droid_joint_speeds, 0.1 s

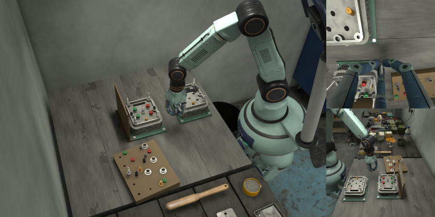R joints 18 10 120 5 41 -79, 360 -116 113, -1 1 -100, 52 85 0, 9, tips 0 -11 146, 11 7 146, -11 7 147. Torso joints 238. Base. Camera 791 885 1287, -24 -64 -73, -94 34 1

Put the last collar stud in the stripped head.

[0.24, -0.09, 0.17, 0.09, -0.07, -0.99, 1.00, 0.000, 0.000, 0.000, 0.000, 0.000, 0.000, 0.000, 0.000, 0.000, 0.000, 0.000, 0.000, 0.00]
